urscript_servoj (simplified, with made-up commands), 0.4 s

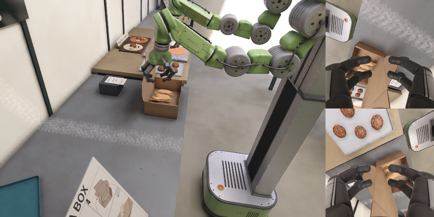R joints 6 10 76 26 60 -138 -106, 594 -223 253, 9 12 -99, -90 42 -3, 35, tips 19 -25 130, 18 25 131, -18 26 131, -18 -25 131. L joints 5 16 58 47 75 -156 -90, 599 208 256, 8 -12 -99, 91 41 2, 34, tips 19 25 131, 18 -25 130, -18 -25 130, -18 25 130. Torso joints 754. Base. Camera 490 1027 697, 7 -81 -58, -99 -14 7
right: servoj([0.1128, 0.1726, 1.3309, 0.4594, 1.0559, -2.4160, -1.8495])
right: rq_move(185)
right: set_thumb([0.019, -0.025, 0.130])
right: set_index([0.018, 0.025, 0.131])
right: set_middle([-0.018, 0.026, 0.131])
right: set_ring([-0.018, -0.025, 0.131])
left: servoj([0.0825, 0.2720, 1.0074, 0.8156, 1.3089, -2.7168, -1.5706])
left: rq_move(186)
left: set_thumb([0.019, 0.025, 0.131])
left: set_index([0.018, -0.025, 0.130])
left: set_middle([-0.018, -0.025, 0.130])
left: set_ring([-0.018, 0.025, 0.130])
set_torso([0.754])
set_base([0.000, 0.000, 0.0000])

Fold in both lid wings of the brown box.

right: servoj([0.0661, 0.5332, 1.0241, 0.3456, 1.0861, -2.4366, -2.0623])
right: rq_move(189)
right: set_thumb([0.019, -0.023, 0.130])
right: set_index([0.018, 0.024, 0.130])
right: set_middle([-0.018, 0.024, 0.130])
right: set_ring([-0.018, -0.024, 0.130])
left: servoj([0.0334, 0.5792, 0.8271, 0.5802, 1.2278, -2.6112, -1.8942])
left: rq_move(188)
left: set_ring([-0.018, 0.024, 0.130])
set_torso([0.752])
